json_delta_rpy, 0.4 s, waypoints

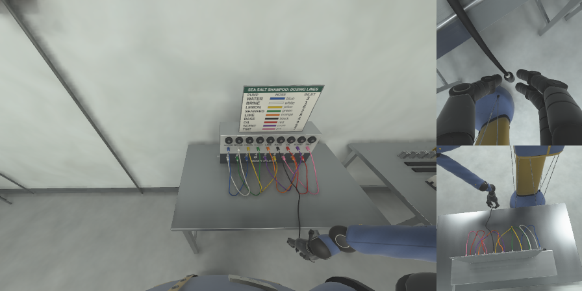R 330 -455 768, 18 -9 -98, -56 -83 -3, 27, tips 0 -26 177, 15 24 178, -15 24 178. Base. Camera 136 -11 1745, 73 -1 -68, -1 -100 -1

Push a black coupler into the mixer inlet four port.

{"arm": {"position": {"x": 0.4, "y": 0.4, "z": 0.0}, "grip": 0.11, "thumb": {"thumb_x": 0.0, "thumb_y": 6.0, "thumb_z": 0.0}, "index": {"index_x": 0.0, "index_y": -5.0, "index_z": 0.0}, "middle": {"middle_x": 0.0, "middle_y": -5.0, "middle_z": 0.0}}, "base": {"forward": -0.1, "left": 0.4, "turn_left": 0.0}}
